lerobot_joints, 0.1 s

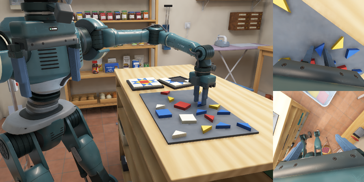R joints 129 55 -101 117 -61 98 -117, 355 -217 253, 0 0 -100, 0 -100 0, 110. L joints 93 61 -103 84 -87 79 84, 498 392 29, 0 0 -100, 88 -48 1, 34. Torso joints 404. Base. Camera 725 -475 376, -51 79 -33, 84 54 -2
{"right_j1.pos": 128.8, "right_j2.pos": 54.8, "right_j3.pos": -101.2, "right_j4.pos": 117.5, "right_j5.pos": -60.8, "right_j6.pos": 98.3, "right_j7.pos": -117.4, "right_grip.pos": 100, "left_j1.pos": 92.7, "left_j2.pos": 60.8, "left_j3.pos": -103.2, "left_j4.pos": 84.2, "left_j5.pos": -87.4, "left_j6.pos": 79.1, "left_j7.pos": 84.2, "left_grip.pos": 31, "t1.pos": 403.5, "forward.pos": 0.0, "left.pos": 0.0, "turn_left.pos": 0.0}

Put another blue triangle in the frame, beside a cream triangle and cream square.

{"right_j1.pos": 128.8, "right_j2.pos": 54.8, "right_j3.pos": -101.2, "right_j4.pos": 117.5, "right_j5.pos": -60.8, "right_j6.pos": 98.3, "right_j7.pos": -117.4, "right_grip.pos": 100, "left_j1.pos": 92.8, "left_j2.pos": 60.8, "left_j3.pos": -103.2, "left_j4.pos": 84.2, "left_j5.pos": -87.4, "left_j6.pos": 79.2, "left_j7.pos": 84.2, "left_grip.pos": 18, "t1.pos": 403.5, "forward.pos": 0.1, "left.pos": -0.1, "turn_left.pos": 0.0}
